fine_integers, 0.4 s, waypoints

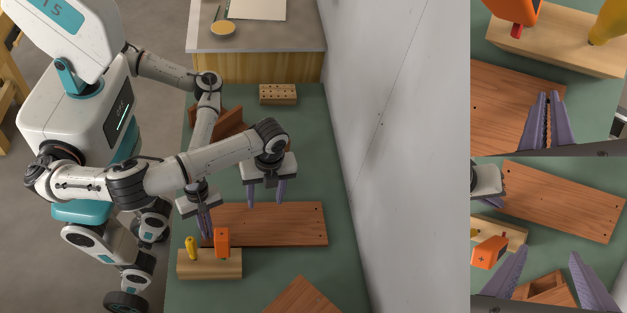R 569 -160 286, 0 0 -100, 95 31 0, 64. L 399 -158 52, 14 -21 -97, -83 -55 0, 6. Base. Camera 584 -727 1180, -10 61 -78, 99 15 -1
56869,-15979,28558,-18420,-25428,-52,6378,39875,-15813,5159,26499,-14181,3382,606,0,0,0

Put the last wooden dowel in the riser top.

56845,-15957,28552,-18424,-25428,-48,6378,39872,-15812,4517,26502,-14175,3387,0,-3,0,0
